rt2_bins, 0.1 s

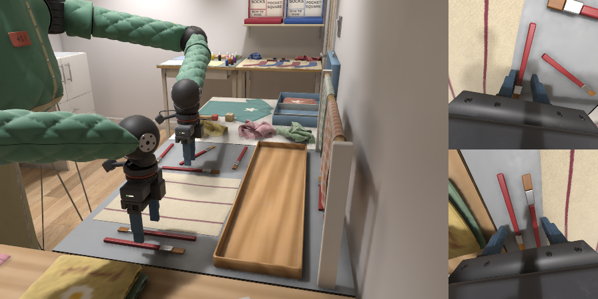R 624 -418 41, 0 0 -100, 11 99 0, 73. L 643 -49 41, 0 0 -100, 10 99 0, 32. Base. Camera 875 -1063 494, -11 92 -38, 99 12 -1

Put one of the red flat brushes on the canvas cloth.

0 128 128 124 128 128 128 86 128 128 124 128 128 128 181 128 128 128
